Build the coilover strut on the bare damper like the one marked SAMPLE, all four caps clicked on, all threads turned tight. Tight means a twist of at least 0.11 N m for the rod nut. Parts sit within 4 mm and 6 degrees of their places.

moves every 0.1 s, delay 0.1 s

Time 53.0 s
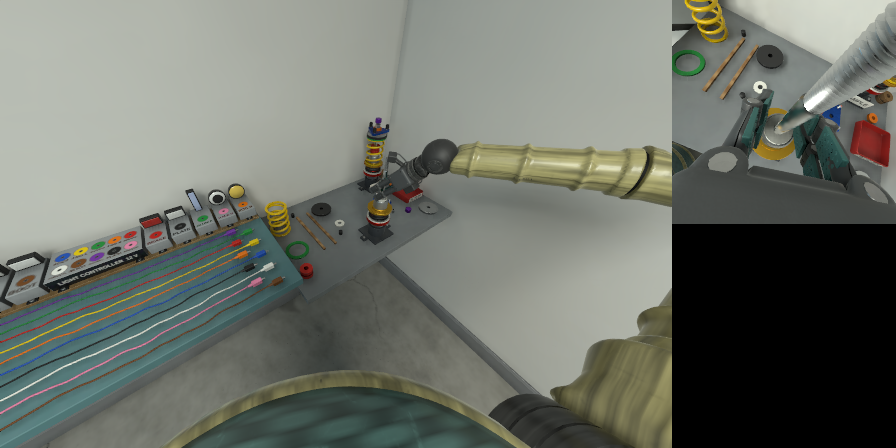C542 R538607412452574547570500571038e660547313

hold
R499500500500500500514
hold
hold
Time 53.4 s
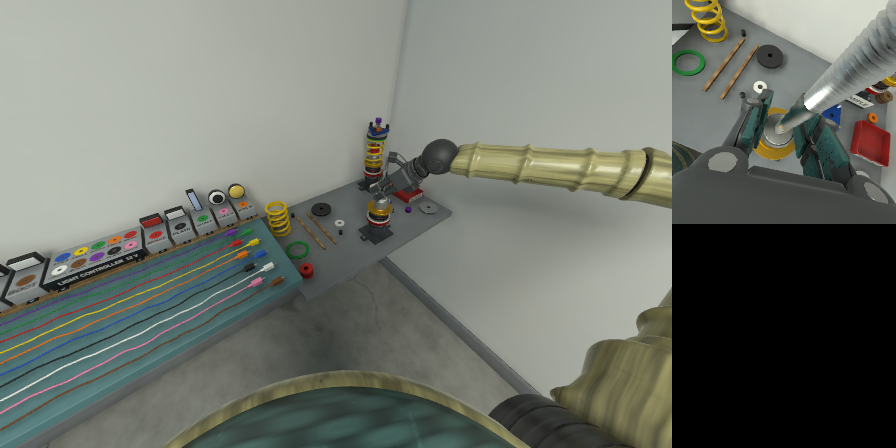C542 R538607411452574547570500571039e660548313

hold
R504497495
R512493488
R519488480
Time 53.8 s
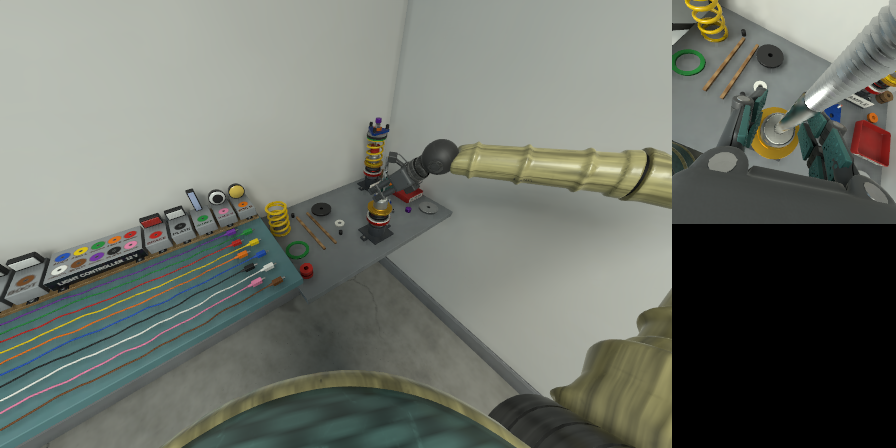C542 R538607411452574547570500571052e661548312

R520486474
R508487473500502500500
R488489474500504500500
R468492477500505500500
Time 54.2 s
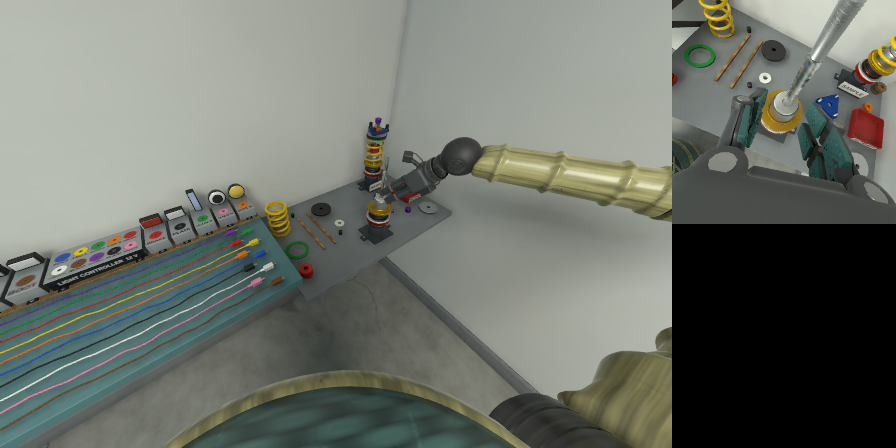C542 R545602401452574548571500571052e668554302

R453494481500507499500
R450495488499507500500
R458497498499505500500
R470499504500504500500
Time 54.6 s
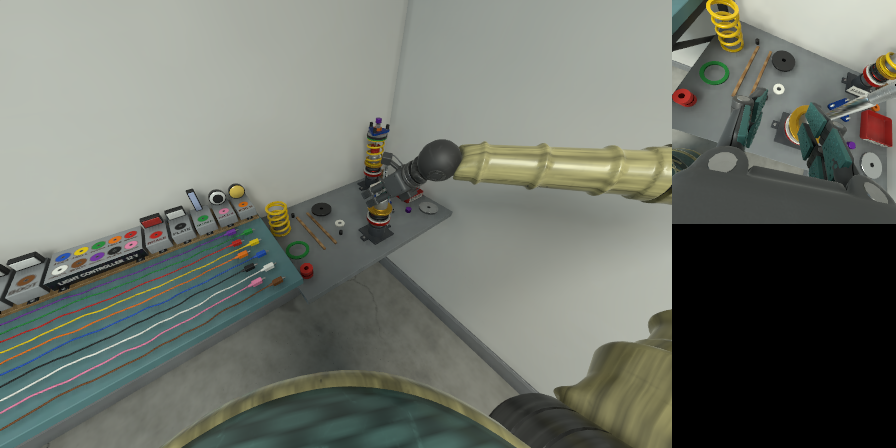C542 R528599393458574552577500563052e660542311

R480501506
R481506511500503501500e482494521
R476514519500505501500
R475526528500506500500
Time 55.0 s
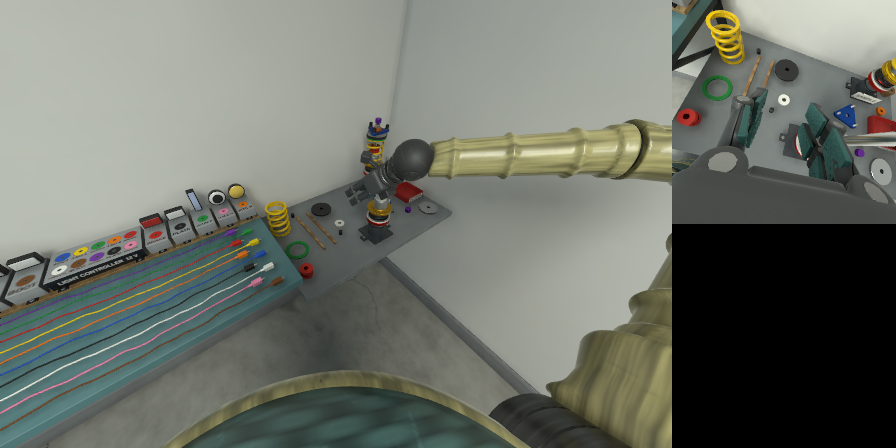C542 R518599395460574554580500560052e650535322

R479536533500507500500
R484542534501508500500
R488545534501508500500
R491543529501506500500
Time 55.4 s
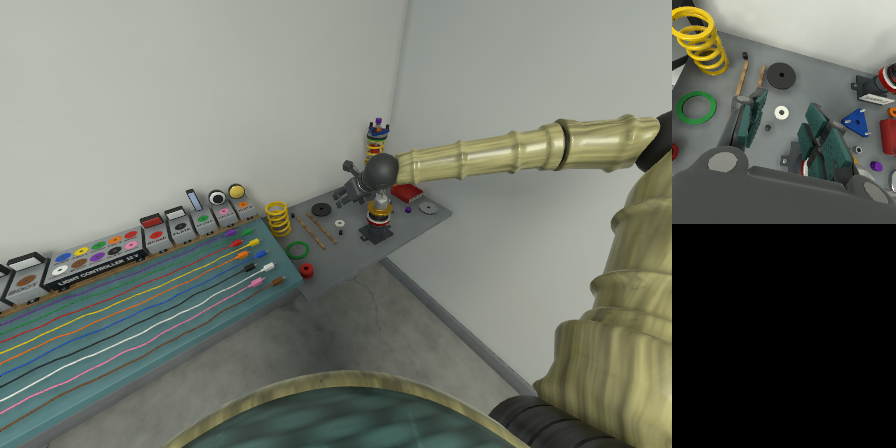C542 R508614409467575558587500550052e635535338

R494539520500504500500
R498531511500503500500
R500521504
R500512500
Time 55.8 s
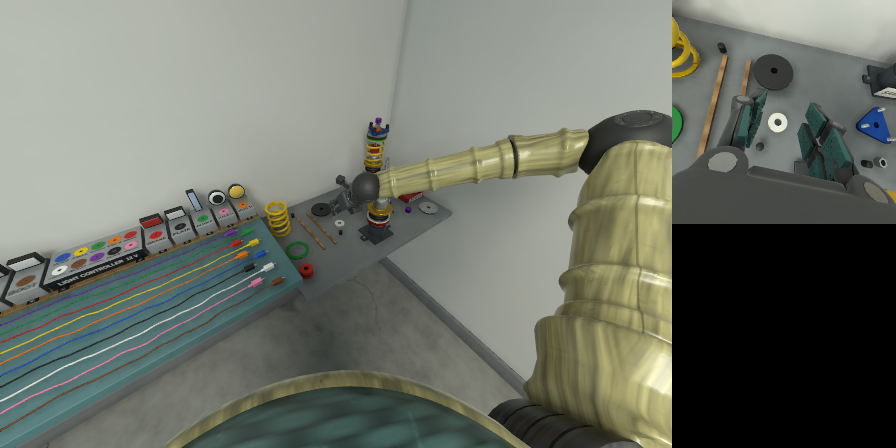C542 R505630418471575560590500544052e626542348

hold
R500500500
hold
hold
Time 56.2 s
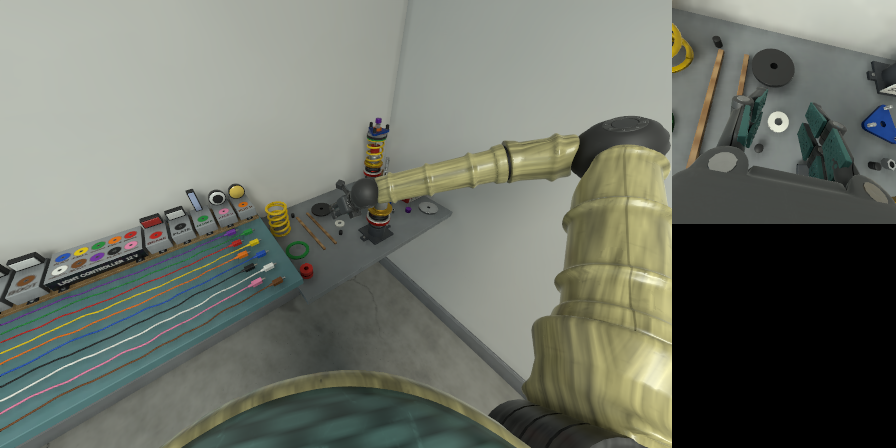C542 R505635419471575560590500543052e625544349

R500500500
hold
R501500500
hold
R500500500
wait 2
R497510506
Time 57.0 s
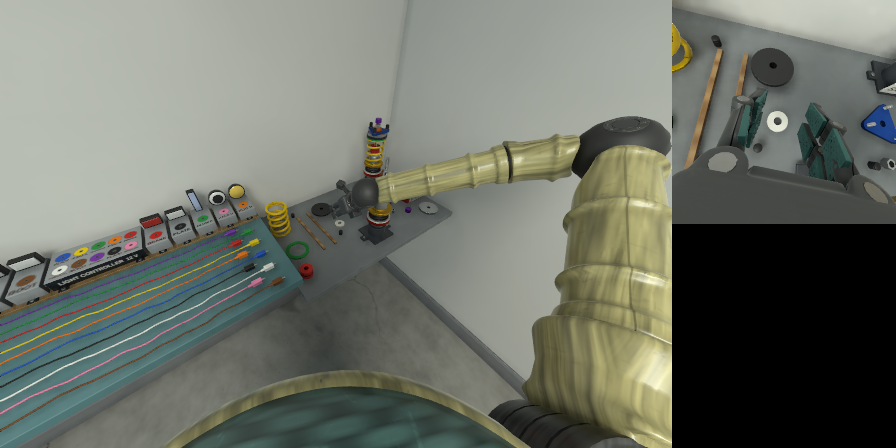C542 R505635419471575560590500543052e626544349

R494521511
R493527511e492518511
R495526508
R498520504
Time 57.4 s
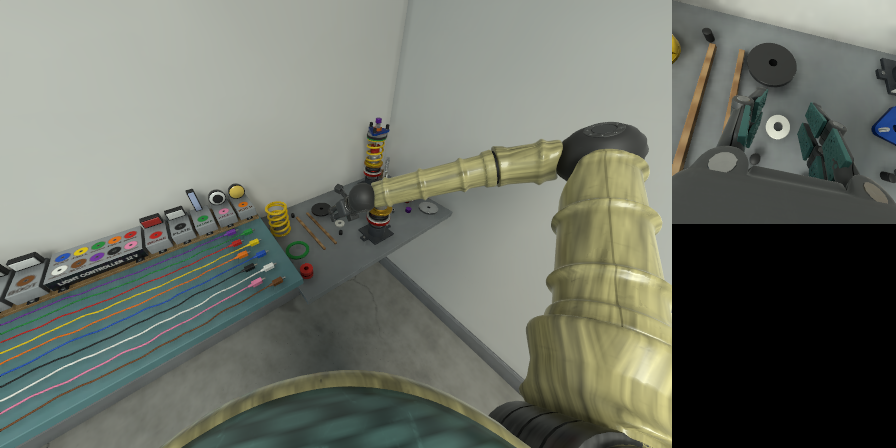C542 R503642423472575560590500543052e622549352

R499513500
R500506499
hold
hold
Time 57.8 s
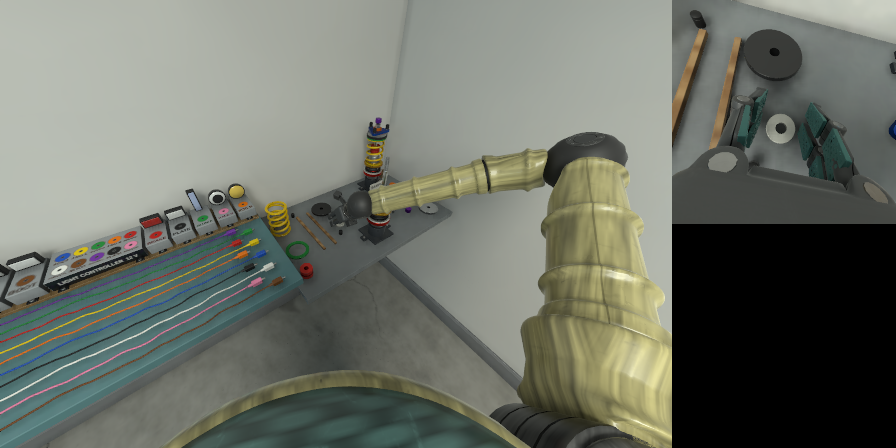C542 R503649424471575560590500543052e621553354

hold
R500499500500500500475
hold
hold
hold
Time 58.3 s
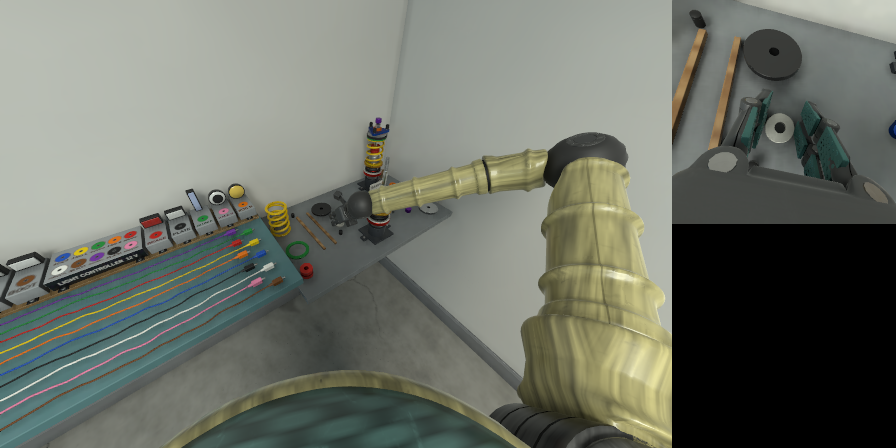C542 R503649424471575560590500543038e621553354

hold
hold
R499492500
R499478500
R500463500
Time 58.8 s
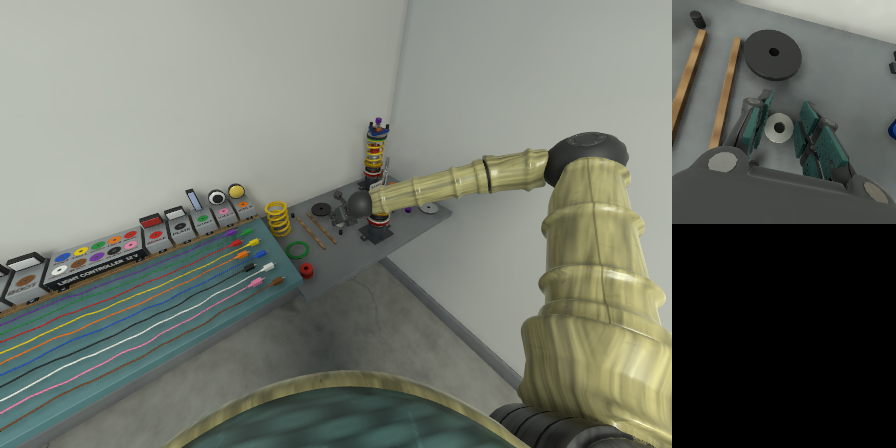C542 R503649424471575560590500543037e621552354

R500450500
R500442499500500500500
R499438499
R501437500e507471483
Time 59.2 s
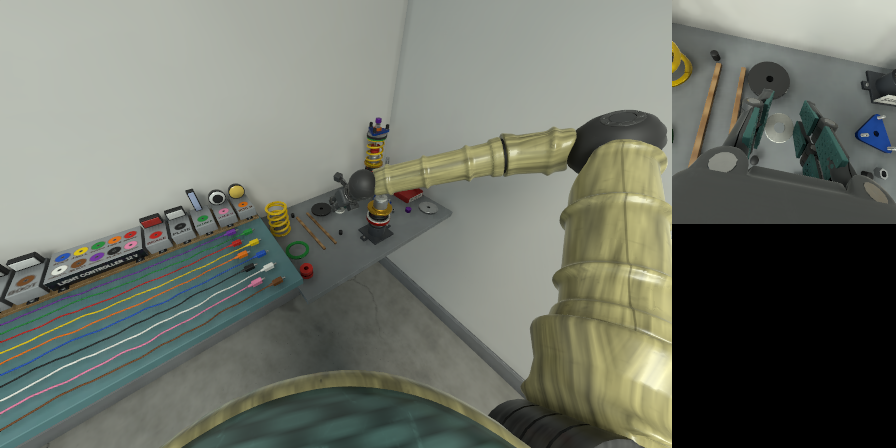C542 R503627424471574560590500543037e623540349

R503437499
R508438497
R514439495
R518447494
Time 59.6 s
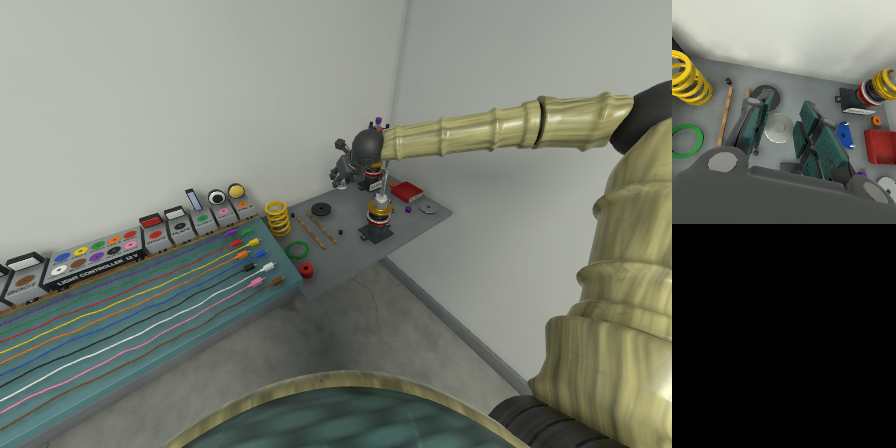C542 R505599423471574560590500543037e627527340

R520457493
R518469494
R513479495
R516480495e515503487
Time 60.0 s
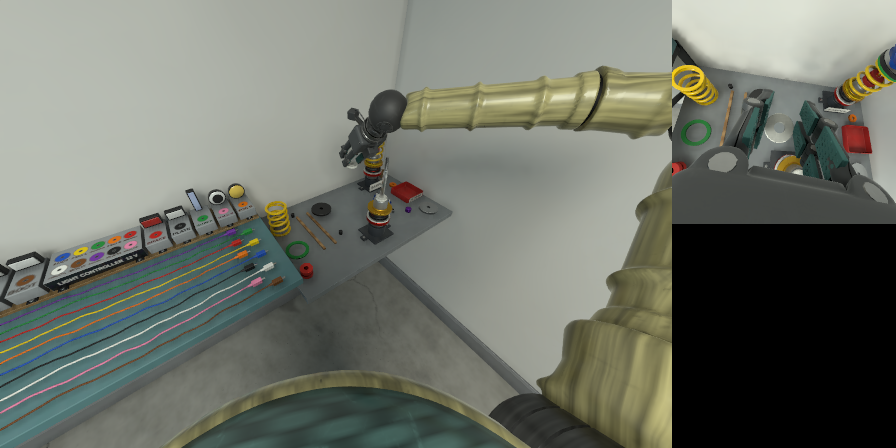C542 R513580420471574560590500544037e635522330

R525472492
R537468487
R544470483
R541480485
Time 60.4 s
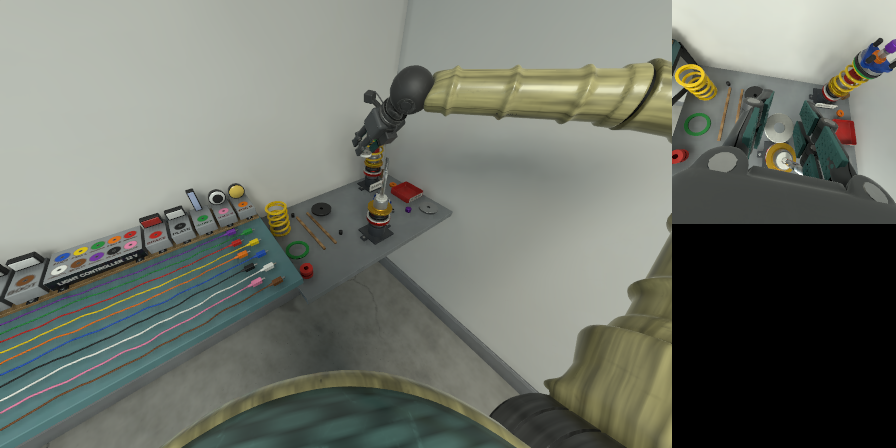C542 R524568416471574560590500544037e645524321

R530493489
R517505494
R506512498
R500512500
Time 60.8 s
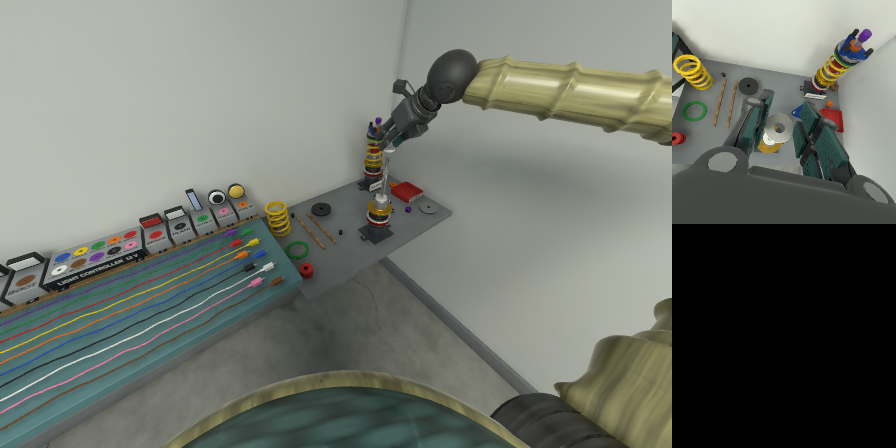C542 R538564411470574560590500544037e655530311

hold
hold
hold
hold
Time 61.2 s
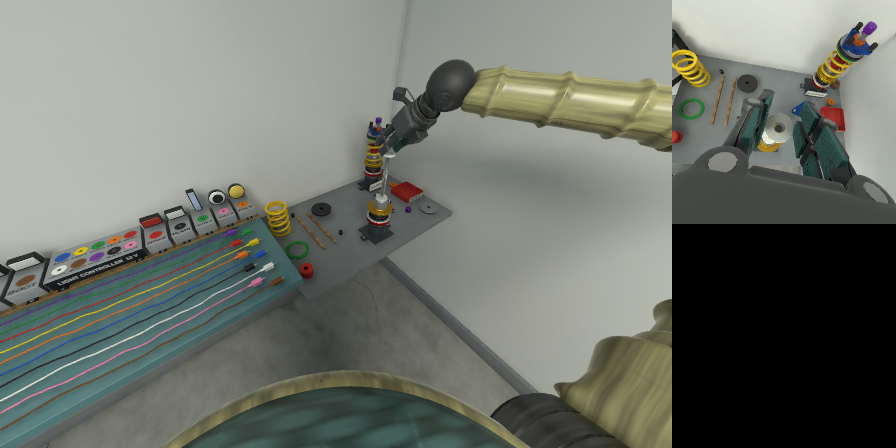C542 R538567411471574560590500544037e655531311

hold
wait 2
R499505500
R499511500
R499518500
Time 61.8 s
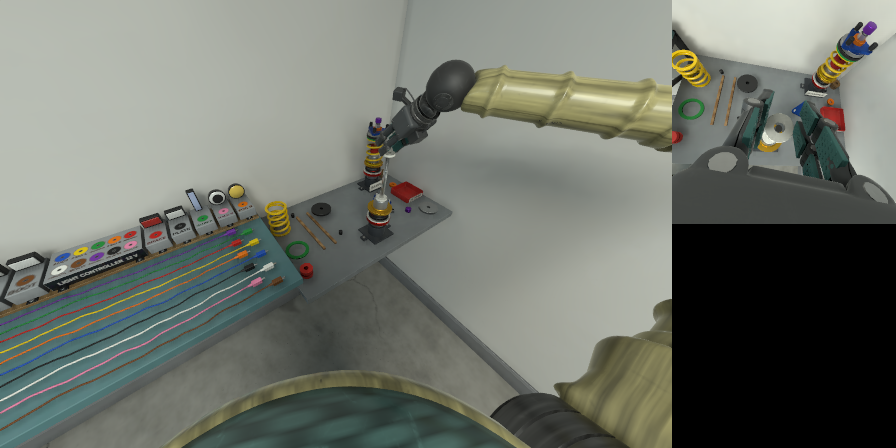C542 R538568411471574560590500544037e655532312

R500522500
R500521499
R499518499
R499517500
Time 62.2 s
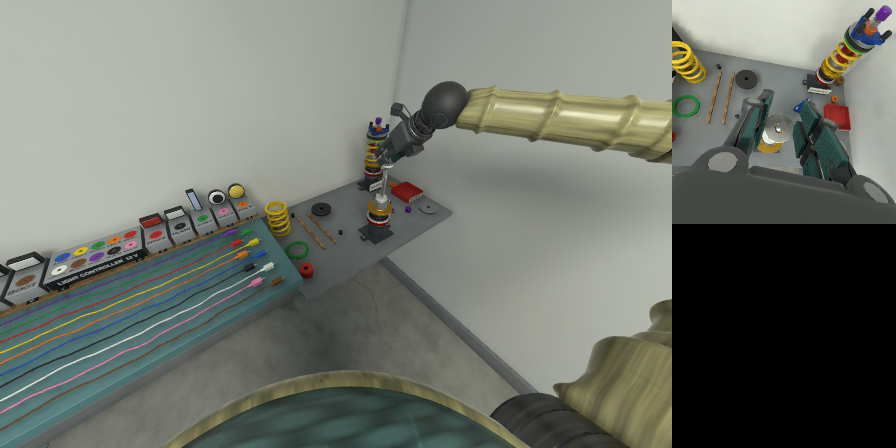C542 R538576411471574560590500543037e656534312

R499521500
R500532500e502513505
R499543500e502517507
R499544500
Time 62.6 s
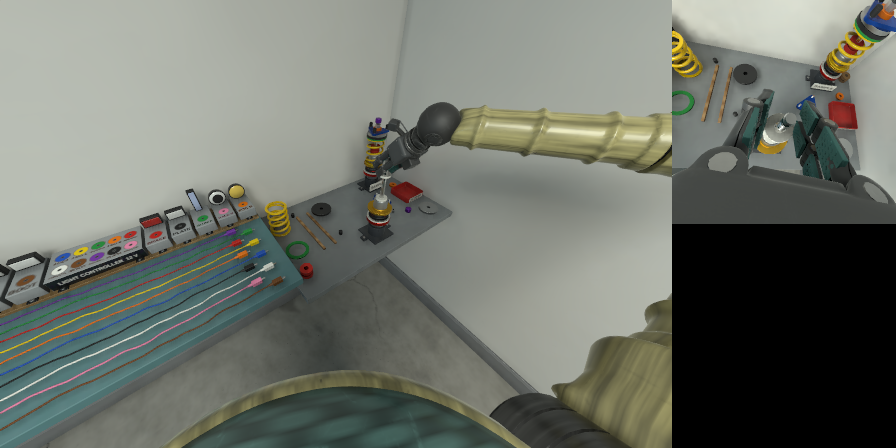C542 R538588412471574560590500543037e657538314

R499539499
R500527499
R500516499
R499507499
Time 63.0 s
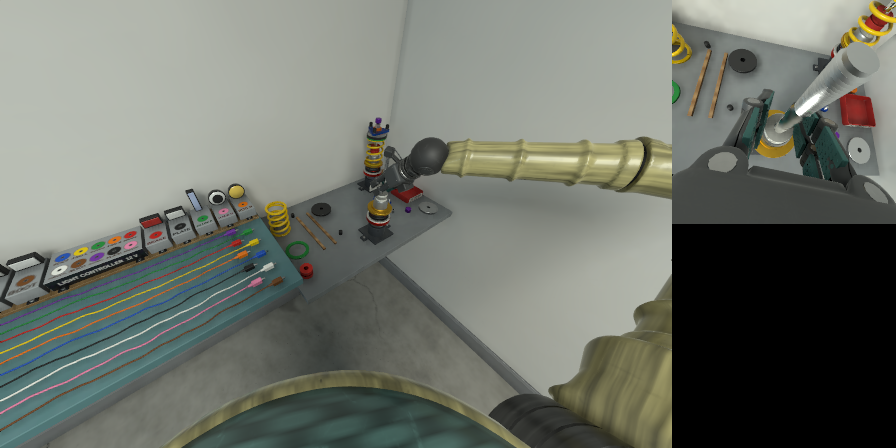C542 R538604411471574560590500544037e657544316

hold
hold
R499500499500500500516
hold
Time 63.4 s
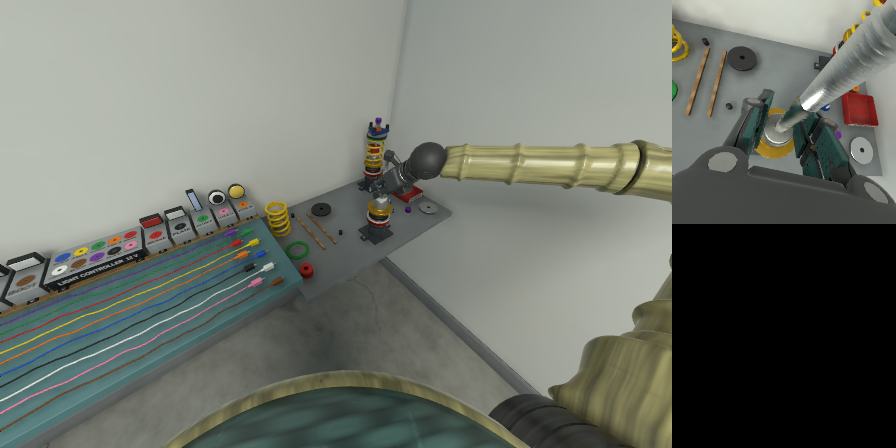C542 R538606411471574560590500543037e657544317

hold
hold
R503497495
R508492484
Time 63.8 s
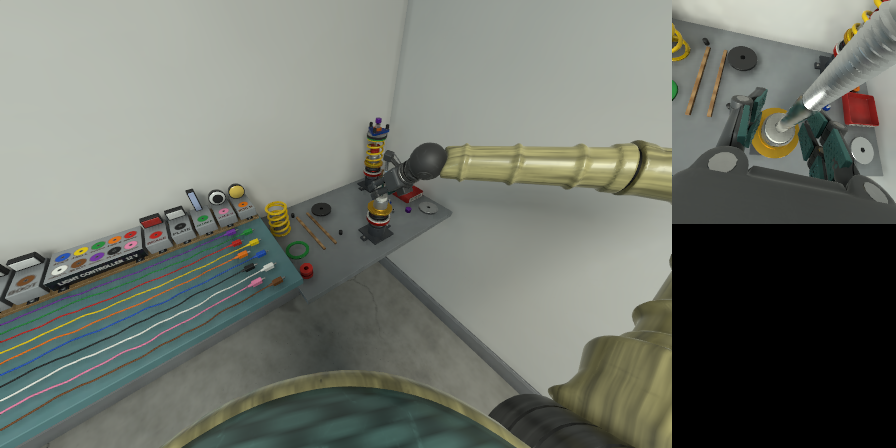C542 R538606411471574560590500543054e657544317

R511488473500499500500
R509486467500497500500
R498487468500492500500
R481489471501484500500
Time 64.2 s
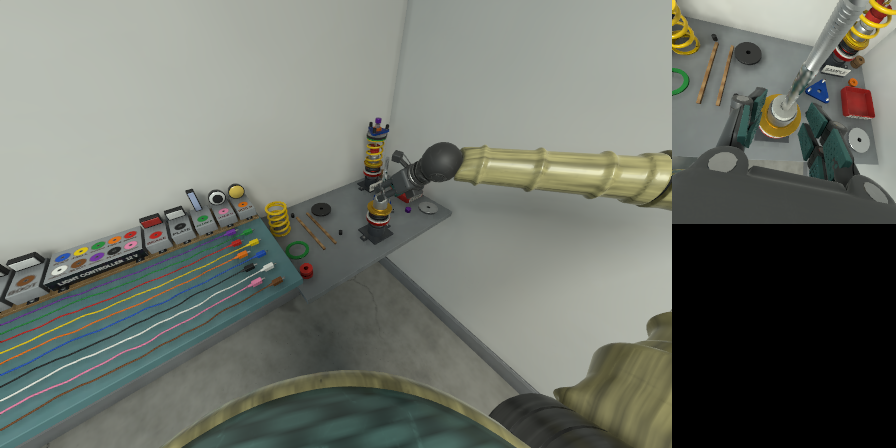C542 R542603403470574560590500545054e664548308

R465492474501477501500
R455495476501472501500
R453497478501470501500e490494516
R456498479501472502500e488494518
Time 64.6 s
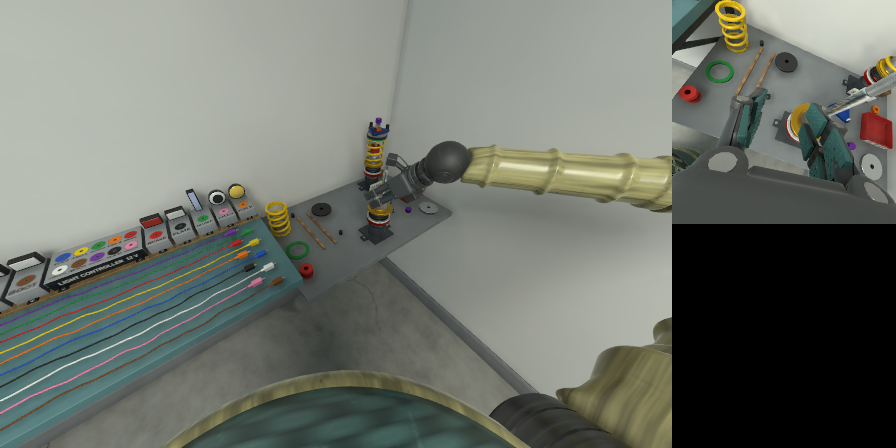C542 R529598389451573549571500571054e664547307

R463498483501477502500e488493517
R473498488501483502500
R480500491500487502500
R484501492500489501500
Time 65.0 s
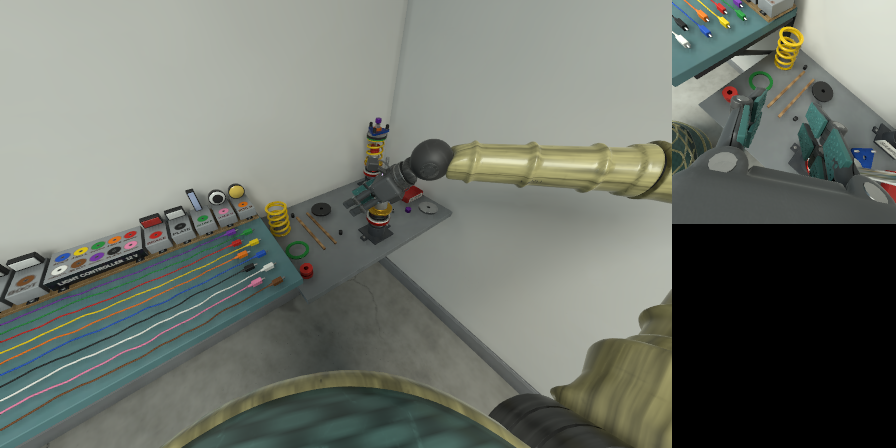C542 R514597381436571530542499591054e659544314

R480504490500486501500
R471508486500480502500
R465516483500474502500
R464524482500471502500
